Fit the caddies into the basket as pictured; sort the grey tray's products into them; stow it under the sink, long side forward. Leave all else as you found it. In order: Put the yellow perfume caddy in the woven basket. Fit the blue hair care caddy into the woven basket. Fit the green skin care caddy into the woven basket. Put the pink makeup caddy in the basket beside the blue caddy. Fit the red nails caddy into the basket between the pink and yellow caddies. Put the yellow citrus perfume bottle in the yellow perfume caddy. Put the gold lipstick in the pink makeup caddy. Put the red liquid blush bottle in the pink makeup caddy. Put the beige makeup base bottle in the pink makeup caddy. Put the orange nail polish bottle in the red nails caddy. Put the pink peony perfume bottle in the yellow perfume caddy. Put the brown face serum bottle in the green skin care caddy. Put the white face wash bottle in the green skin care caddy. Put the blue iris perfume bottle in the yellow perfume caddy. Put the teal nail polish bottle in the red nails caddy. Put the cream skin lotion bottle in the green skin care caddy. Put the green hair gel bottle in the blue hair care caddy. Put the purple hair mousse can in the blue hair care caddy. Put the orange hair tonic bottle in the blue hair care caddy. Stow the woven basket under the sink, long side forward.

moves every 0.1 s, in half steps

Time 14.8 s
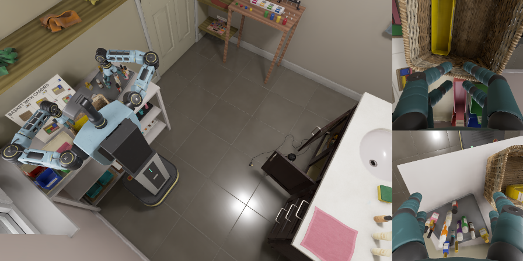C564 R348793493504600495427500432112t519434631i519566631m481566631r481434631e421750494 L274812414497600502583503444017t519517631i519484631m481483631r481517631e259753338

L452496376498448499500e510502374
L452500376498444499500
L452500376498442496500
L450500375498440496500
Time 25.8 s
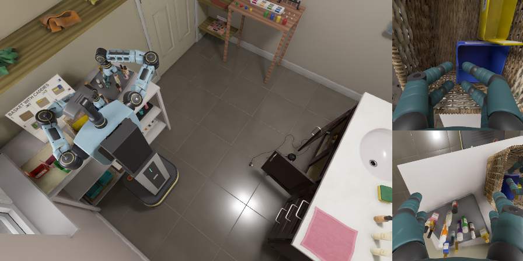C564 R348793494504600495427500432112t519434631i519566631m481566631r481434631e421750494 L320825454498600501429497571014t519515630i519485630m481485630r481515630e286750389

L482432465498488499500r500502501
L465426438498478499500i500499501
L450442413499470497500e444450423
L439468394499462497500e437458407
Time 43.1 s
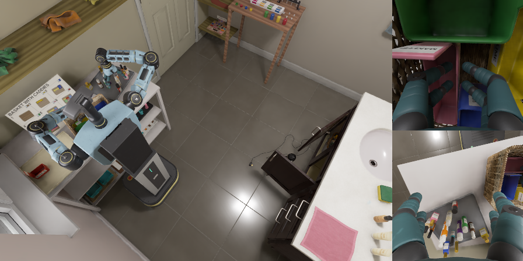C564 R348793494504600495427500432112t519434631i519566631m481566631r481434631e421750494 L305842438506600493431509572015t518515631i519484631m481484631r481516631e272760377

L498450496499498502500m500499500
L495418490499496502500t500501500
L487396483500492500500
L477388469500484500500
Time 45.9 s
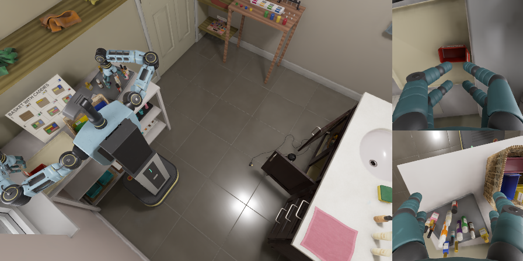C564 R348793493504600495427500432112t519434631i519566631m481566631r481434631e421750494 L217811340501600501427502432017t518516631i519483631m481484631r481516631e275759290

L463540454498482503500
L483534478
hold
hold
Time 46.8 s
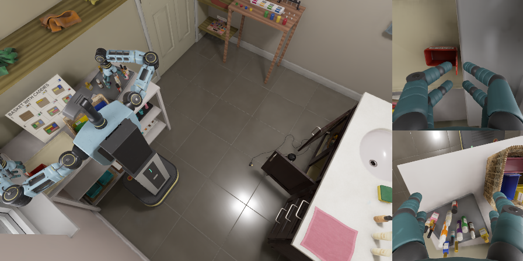C564 R348793493504600495427500432112t519434631i519566631m481566631r481434631e421750494 L214820337500600500431500427017t518516631i519483631m481484631r481516631e275760290

L505554503t500495500i500504500m500504500r500496500e495498509
L503536499
L501518498t500495500i500504500m500504500
Lt500495500i500504500m500504500r500496500
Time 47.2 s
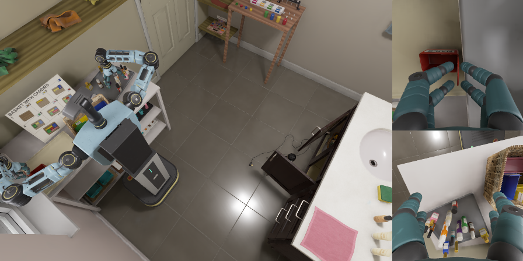C564 R348793493504600495427500432112t519434631i519566631m481566631r481434631e421750494 L215827337500600499432500427009t518512631i519487631m481487631r481513631e275760291

L503500499t500495500i500504500m500504500r500496500
Lt500495500i500504500m500504500
Lt500495500i500504500m500504500r500496500
Lt500501500i500504500m500504500r500496500
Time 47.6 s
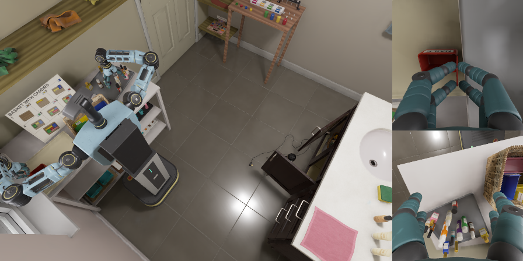C564 R348793493504600495427500432112t519434631i519566631m481566631r481434631e421750494 L215827337500600499432500427000t518507632i519490631m481491631r481509631e275760291

L502498501i500499500m500499500r500496500
L505488503t500494497i500507497m500507497r500495497
L506474506t500483492i500522488m500522488r500479488
L506456506t500475485i500534476m500535476r500468477
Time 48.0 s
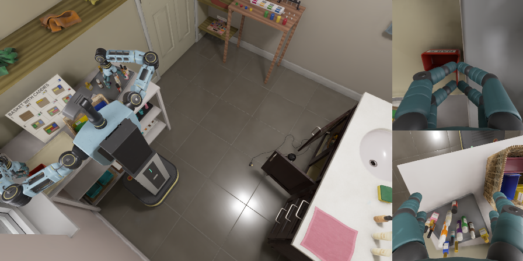C564 R348793493504600495427500432112t519434631i519566631m481566631r481434631e421750494 L215825338500600499432500427000t518505630i519492631m481493631r481506630e275760291

L505440503t500474483i500538471m500537471r500465473
L505414503500504500500
L509392508500512500500
L518380520500526500500
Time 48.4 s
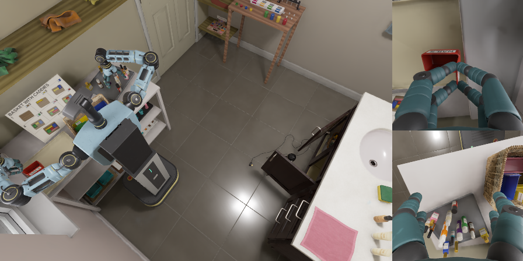C564 R348793493504600495427500432112t519434631i519566631m481566631r481434631e421750494 L216809339500600500429500430000t519504630i519492631m481494630r481506630e275759290

L530380535500540500500t500476484
L546392552501554498500
L558410569501562498500e490464520
L571436584501568498500
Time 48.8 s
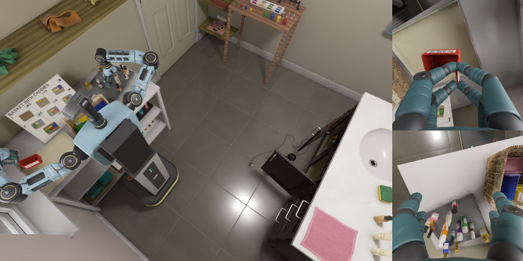C564 R348793493504600495427500432112t519434631i519566631m481566631r481434631e421750494 L224791349500600500410500456000t519504630i519492631m481494630r481506630e274754292

L579456593501574498500
L584476599499580497500
L585490602499584497500
L585498602500586496500
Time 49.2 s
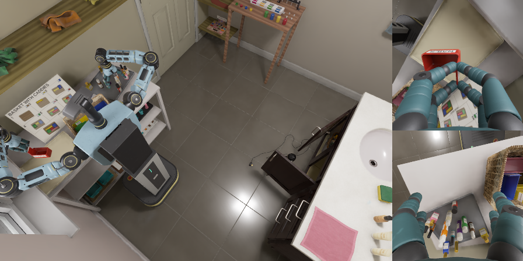C564 R348793493504600495427500432112t519434631i519566631m481566631r481434631e421750494 L238787366500600499400500503000t519504630i519492631m481494630r481506630e271749298

L584500599500586496500
L583500598500588496500e478466559
L580500594502588497500
L580500594502588497500
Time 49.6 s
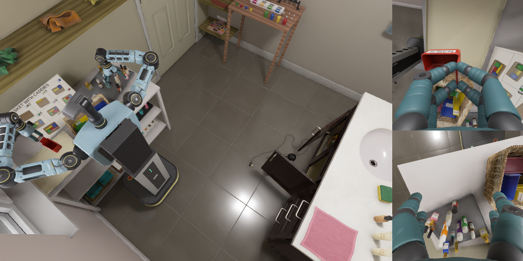C564 R348793493504600495427500432112t519434631i519566631m481566631r481434631e421750494 L252787383501600498416502554000t519504630i519492631m481494630r481506630e267743308

L579500593501588498500
L579500593499588497500
L580500594499588497500
L582500595499588497500e493476599
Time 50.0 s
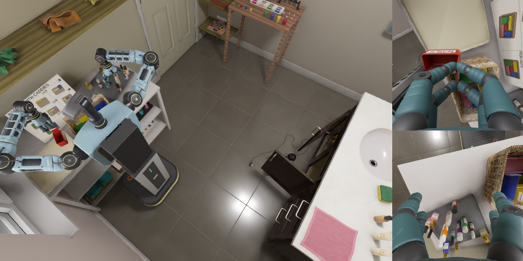C564 R348793493504600495427500432112t519434631i519566631m481566631r481434631e421750494 L266787400501600496455504589000t519504630i519492631m481494630r481506630e264739323

L582500595501588498500e500478603
L584500597501586498500
L584500599501586498500
L586502600501584498500
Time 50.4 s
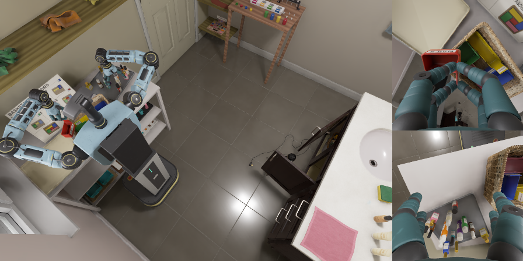C564 R348793493504600495427500432112t519434631i519566631m481566631r481434631e421750494 L280787417499600495506505600000t519504630i519492631m481494630r481506630e265735342

L588502601500582500500
L588502601500576500500
L588500601500570500500t500476485i500538470r500466474
L586500600501564498500
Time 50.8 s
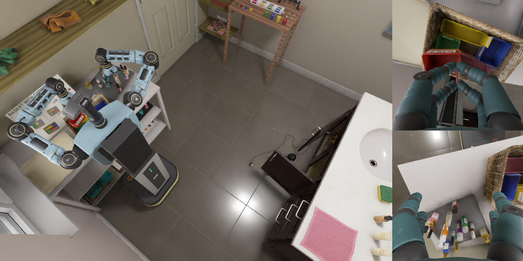C564 R348793494504600495427500432112t519434631i519566631m481566631r481434631e421750494 L295787436497600494550506586000t519504630i519492631m481494630r481506630e271736363

L584502597501558498500e563506603
L568514577503546499500
L549522554503532499500
L525520527503518499500
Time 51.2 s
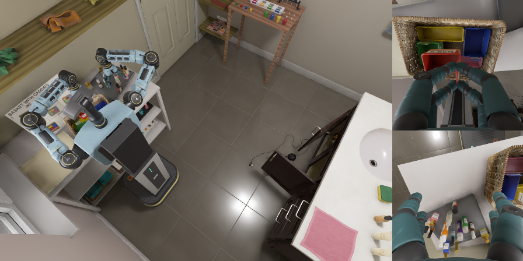C564 R348793494504600495427500432112t519434631i519566631m481566631r481434631e421750494 L306789449496600495571506571000t519504630i519492631m481494630r481506630e280737379

hold
hold
hold
hold
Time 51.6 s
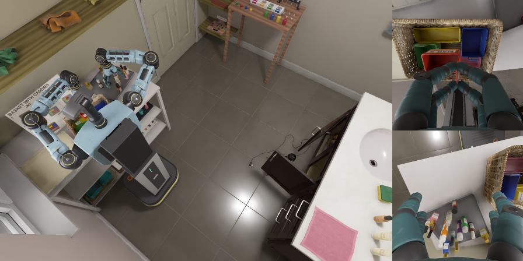C564 R348793493504600495427500432112t519434631i519566631m481566631r481434631e421750494 L307790449496600496572506569000t519504630i519492631m481494630r481506630e281738380

L504516498501506503500
L504536498499510506500
L502568497
L499592497
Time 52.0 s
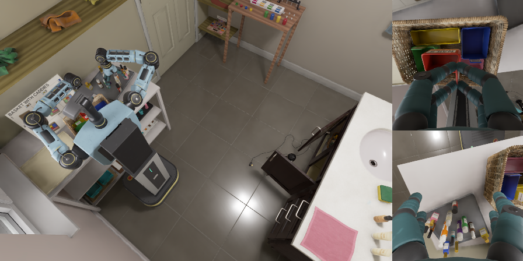C564 R348793494504600495427500432112t519434631i519566631m481566631r481434631e421750494 L307798450493600495575508566000t519504630i519492631m481494630r481506630e281740381

L499608497
L499612497
L500604496
L502592497
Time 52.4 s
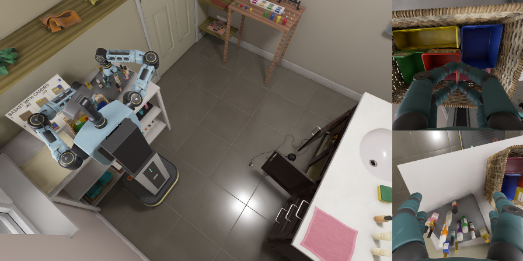C564 R348793494504600495427500432112t519434631i519566631m481566631r481434631e421750494 L307818450493600495575508566000t519504630i519492631m481494630r481506630e279749383

L502570497
L502550497t500482490i500531479m500529480r500473483
L500528496t500494497i500512495m500511495r500490496
Lt500501500i500499500m500499500r500501500
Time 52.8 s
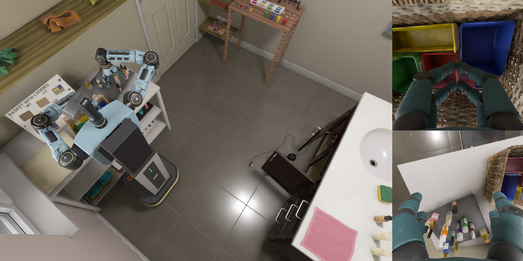C564 R348793494504600495427500432112t519434631i519566631m481566631r481434631e421750494 L307826450493600495575508566000t519505630i519492631m481493631r481507630e279754384

Lt500503500i500497500m500497500r500503500
Lt500504500i500495500m500495500r500505500
Lt500509500i500493500m500493500r500508500
Li500495500
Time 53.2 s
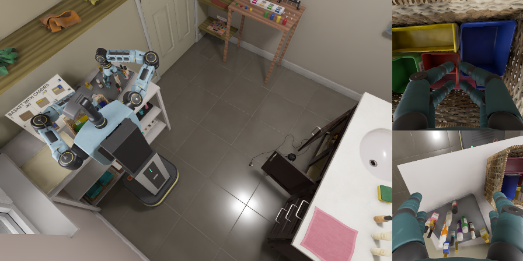C564 R348793494504600495427500432112t519434631i519566631m481566631r481434631e421750494 L307827449493600496575508566011t519512630i519486631m481487631r481513630e279754384

Li500498500r500504501
L501494498m500499500
L499476497
L499450494t500507501i500493500m500493500r500507500
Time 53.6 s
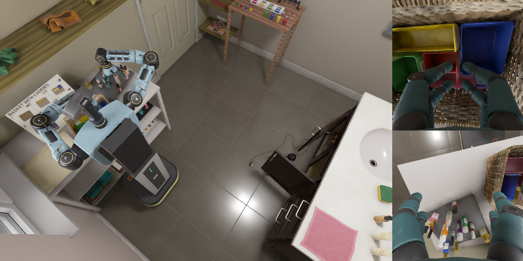C564 R348793494504600495427500432112t519434631i519566631m481566631r481434631e421750494 L307824450493600496575508566016t519516631i519484631m481484631r481516631e279753384

L495416485500490500500t500518501i500481500m500481500r500518500
L488394474500474500500t500529500i500470500m500470500r500529500
L477388453499452497500t500535500i500464500m500464500r500536500e478440451
L467396435499434497500t500531500i500468500m500468500r500533500
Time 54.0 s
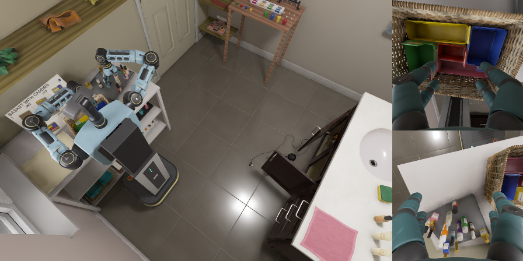C564 R348793494504600495427500432112t519434631i519566631m481566631r481434631e421750494 L304807444495600495561507579082t519550632i519453632m481453632r481547632e277745379

L459416418500422496500i500476499m500476499r500525499
L454440408499416497500t500511499
L451462404499414497500
L451478404499412497500
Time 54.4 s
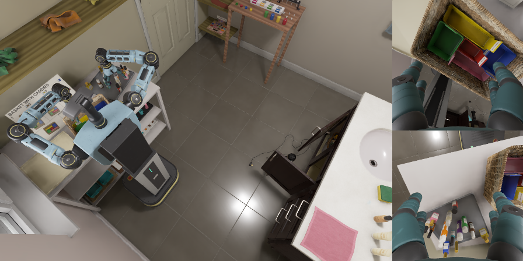C564 R348793493504600495427500432112t519434631i519566631m481566631r481434631e421750494 L296796429499600495515505599112t519566631i519435631m481435631r481566631e269737363

L452490407501412498500i500499500
L455496409502412497500e479488397
L456500412501412498500
L456500412501410498500
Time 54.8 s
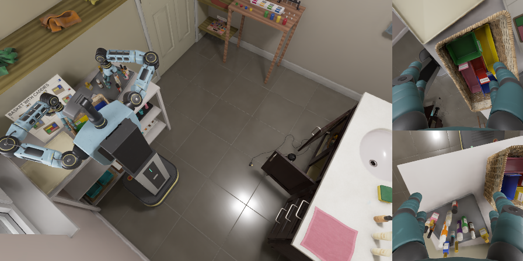C564 R348793494504600495427500432112t519434631i519566631m481566631r481434631e421750494 L288796414503600498462503593112t519566631i519434631m481434631r481566631e265735344

L456500412501410498500
L456500412501412498500
L456500412501412498500
L457500410500412500500
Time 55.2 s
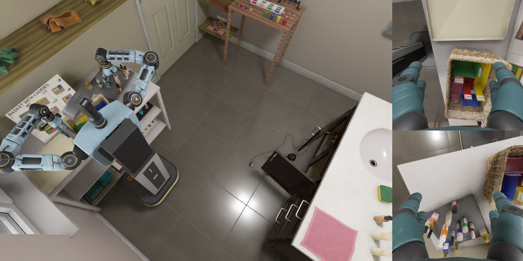C564 R348793493504600495427500432112t519434631i519566631m481566631r481434631e421750494 L280795399504600501420502560112t519566631i519434631m481434631r481566631e264737325

L456502407500412500500
L453502405502412501500
L451500401502412501500e534540396
L449500396499412502500
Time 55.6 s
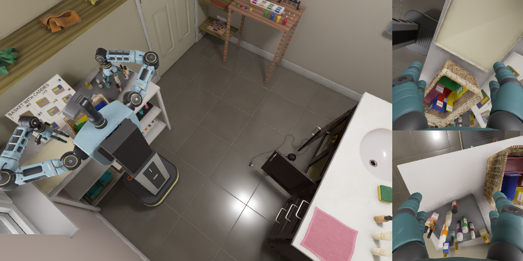C564 R348793493504600495427500432112t519434631i519566631m481566631r481434631e421750494 L271795382502600505401502510112t519566631i519434631m481434631r481566631e269743305

L446500389499414502500
L445502388499420502500
L451502401499438502500
L462502420499456502500
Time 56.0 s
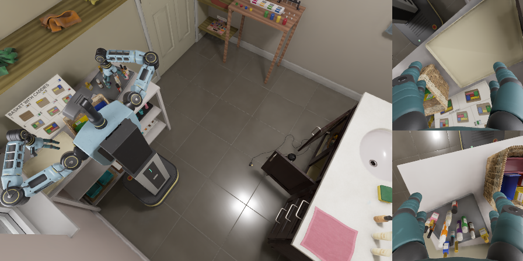C564 R348793493504600495427500432112t519434631i519566631m481566631r481434631e421750494 L262796364499600506406501466112t519566631i519434631m481434631r481566631e277755289

L477502453496474502500
L492500479
L499500494497496501500
hold
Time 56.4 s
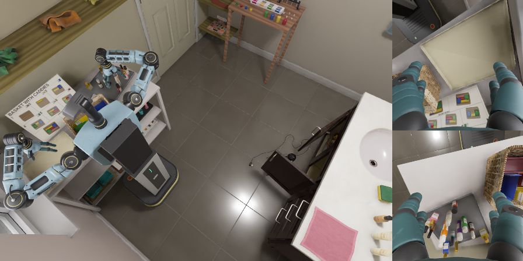C564 R348793493504600495427500432112t519434631i519566631m481566631r481434631e421750494 L260796360498600504409500459112t519566631i519434631m481434631r481566631e280759285

hold
B500499501
B498493510
B495482526
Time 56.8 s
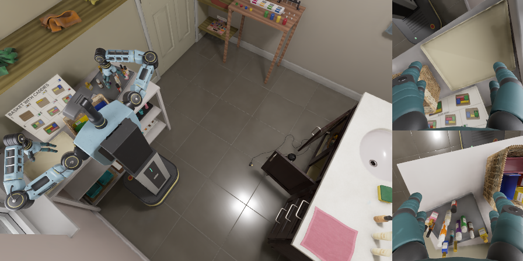C564 R346793494505600496428500431112t519434631i519566631m481566631r481434631e421750495 L261796358498600505410501457112t519566631i519434631m481434631r481566631e282759285

B493470544
B491461556
B490456561
B490457560
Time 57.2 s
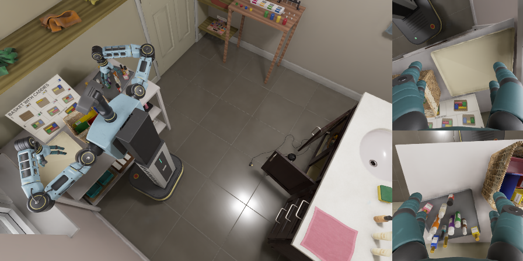C564 R340793500505600496441500419112t519434631i519566631m481566631r481434631e413750511 L279795352497600504418500443112t519566631i519434631m481434631r481566631e308759283

B492463553
B494473540
B497485523
hold
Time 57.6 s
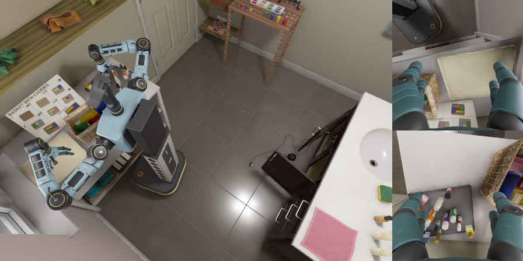C564 R335793503505600496449500414112t519434631i519566631m481566631r481434631e405750523 L289796349497600504425500434112t519566631i519434631m481434631r481566631e329759283

hold
hold
hold
hold
